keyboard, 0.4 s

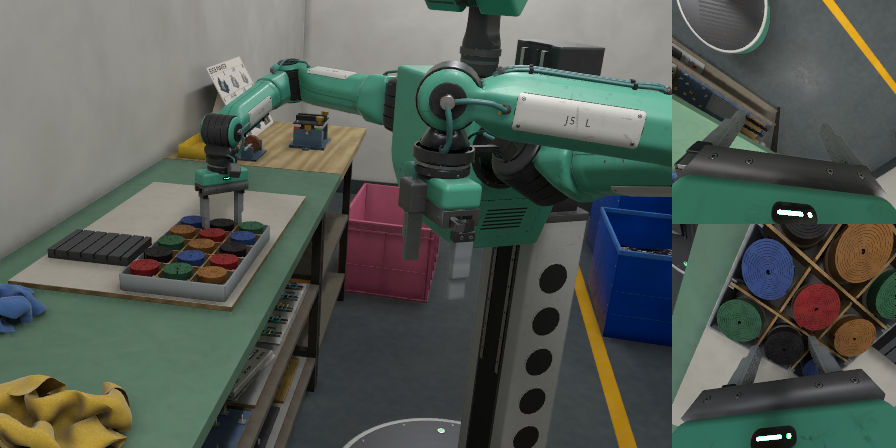R -232 535 1485, 0 100 0, -81 0 -59, 70. L 132 326 769, 0 100 0, 32 0 -95, 110. Base. Camera 594, 2 34 94, 100 -5 0

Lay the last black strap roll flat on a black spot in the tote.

R> d2 r28
